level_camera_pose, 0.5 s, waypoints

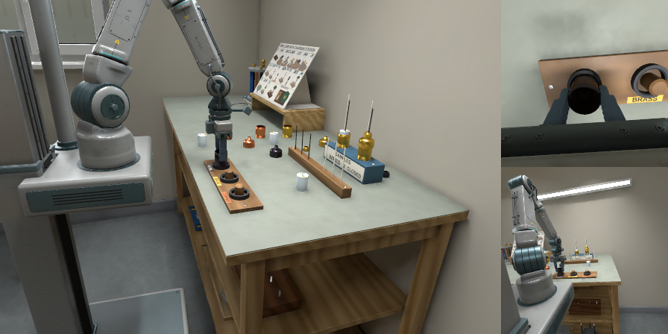R -87 378 993, 0 100 0, 32 0 -95, 41. Base. Camera 432, 1 39 92, 100 -2 0
R478595498500600500532500405041 B500500500

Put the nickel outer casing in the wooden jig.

R478598498500600500532500405030
